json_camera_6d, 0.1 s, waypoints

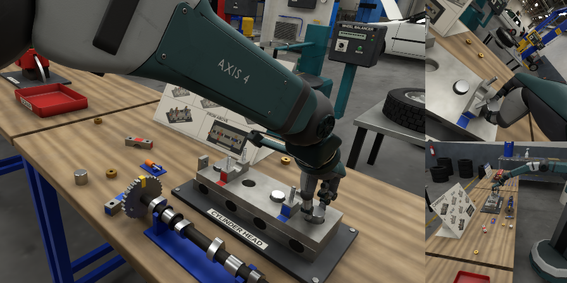R 189 125 556, -3 91 40, 77 -23 59, 16, tips 15 26 124, 15 68 125, 6 45 62. Base. Camera 1279, 7 -89 -45
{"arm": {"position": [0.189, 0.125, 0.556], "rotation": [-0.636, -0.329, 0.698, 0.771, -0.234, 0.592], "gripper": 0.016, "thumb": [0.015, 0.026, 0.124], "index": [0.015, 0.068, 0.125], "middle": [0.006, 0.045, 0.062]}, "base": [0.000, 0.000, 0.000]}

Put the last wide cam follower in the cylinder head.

{"arm": {"position": [0.189, 0.126, 0.557], "rotation": [-0.644, -0.319, 0.695, 0.765, -0.240, 0.598], "gripper": 0.001, "thumb": [0.017, 0.046, 0.117], "index": [0.018, 0.047, 0.118], "middle": [0.006, 0.044, 0.063]}, "base": [0.000, 0.000, 0.000]}
